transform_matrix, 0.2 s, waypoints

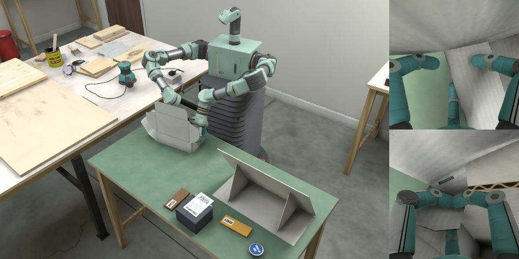R 577 -136 14, 31 -7 -95, -47 86 -21, 0, tips 0 -8 128, 5 1 127, -11 -1 138. L 573 51 67, 55 -2 -83, 17 -98 14, 52, tips 0 36 135, 27 -17 133, -29 -18 133. Base. Camera 1721 837 1236, -65 -44 -62, -53 85 -4
right matrix: -0.827 -0.471 0.308 0.577 -0.513 0.856 -0.066 -0.136 -0.232 -0.213 -0.949 0.014; gripper: 0.000; thumb: 0.000 -0.008 0.128; index: 0.005 0.001 0.127; middle: -0.011 -0.001 0.138
left matrix: 0.816 0.170 0.553 0.573 0.219 -0.975 -0.024 0.051 0.535 0.141 -0.833 0.067; gripper: 0.052; thumb: 0.000 0.036 0.135; index: 0.027 -0.017 0.133; middle: -0.029 -0.018 0.133
base: 0.000 0.000 0.000

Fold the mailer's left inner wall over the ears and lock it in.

right matrix: -0.835 -0.470 0.285 0.576 -0.508 0.858 -0.072 -0.139 -0.211 -0.205 -0.956 0.005; gripper: 0.013; thumb: 0.000 0.005 0.119; index: -0.011 -0.007 0.112; middle: 0.023 -0.013 0.101
left matrix: 0.830 0.151 0.537 0.569 0.167 -0.986 0.019 0.054 0.533 0.073 -0.843 0.041; gripper: 0.034; thumb: 0.000 0.032 0.138; index: 0.024 -0.014 0.134; middle: -0.025 -0.014 0.134
base: 0.000 -0.001 0.000
